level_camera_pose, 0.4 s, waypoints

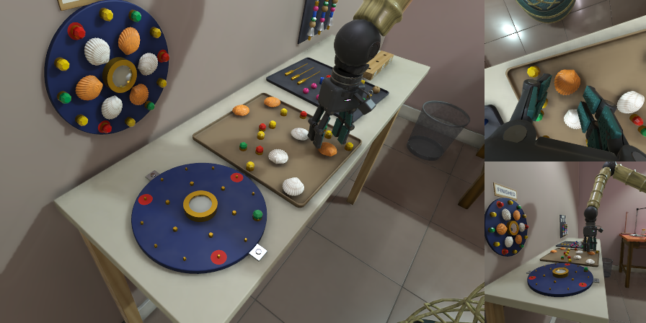R 242 476 614, 0 100 -1, -95 -1 -30, 57. Base. Camera 523, 4 69 73, 100 -6 0
R560619403500600499405499470057 B500500500

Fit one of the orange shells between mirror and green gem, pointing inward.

R560620403500600499405499470057
